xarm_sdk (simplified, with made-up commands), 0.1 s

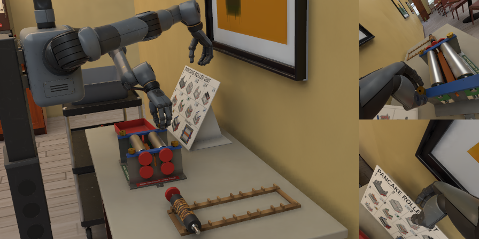R 658 126 315, -36 0 -93, 93 11 -35, 27, tips 17 25 124, 25 69 125, 6 69 124, -15 69 121. L 406 -74 130, 3 -7 -100, -23 97 -7, 22, tips 18 -24 124, 25 -62 124, 6 -63 124, -14 -43 56. Base. Camera -102 -1621 666, 34 89 -31, 92 -37 -8
right.set_servo_cartesian([657.6, 126.5, 314.5, -159.2, -2.5, 95.9])
right.set_gripper_position(243)
right.move_thumb(16.6, 24.9, 124.0)
right.move_index(25.5, 68.7, 124.7)
right.move_middle(5.6, 69.1, 124.4)
right.move_ring(-14.6, 69.4, 120.8)
left.set_servo_cartesian([406.2, -74.3, 130.1, -175.7, 0.7, -166.7])
left.set_gripper_position(198)
left.move_thumb(17.7, -23.7, 123.6)
left.move_index(24.9, -61.9, 124.4)
left.move_middle(5.6, -63.2, 123.6)
left.move_ring(-13.6, -43.2, 55.9)
base.move(0.0, 0.0, 0.0)

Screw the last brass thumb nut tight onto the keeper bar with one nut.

right.set_servo_cartesian([658.4, 125.2, 314.2, -159.2, -2.5, 95.9])
right.set_gripper_position(241)
right.move_thumb(16.7, 24.9, 124.0)
right.move_index(25.9, 68.0, 124.5)
right.move_middle(5.6, 69.6, 124.8)
right.move_ring(-14.3, 69.5, 120.8)
left.set_servo_cartesian([421.6, -83.8, 131.4, -174.5, 0.5, -164.9])
left.set_gripper_position(229)
left.move_thumb(16.7, -22.7, 123.0)
left.move_index(25.4, -66.5, 124.4)
left.move_middle(5.6, -67.8, 123.6)
left.move_ring(-13.6, -42.7, 56.9)
